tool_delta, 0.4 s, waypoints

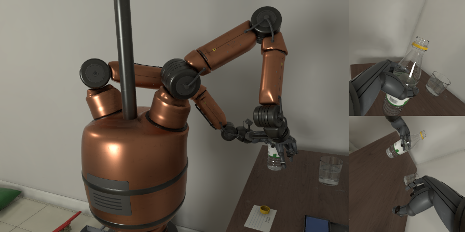R 372 470 949, 20 96 -17, 63 0 78, 35, tips 13 6 105, 13 72 105, 5 37 62, -9 34 56. L 421 504 1181, 70 34 -63, -67 1 -74, 44, tips 12 -14 104, 17 -72 106, 4 -71 105, -11 -74 102. Camera 617, -1 30 95, 100 3 0

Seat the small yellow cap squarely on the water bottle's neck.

R499474553516463532501t500500500i500500500m500500499r500500500 L500500500500500500485t499478495i500505501m500511498r501506500
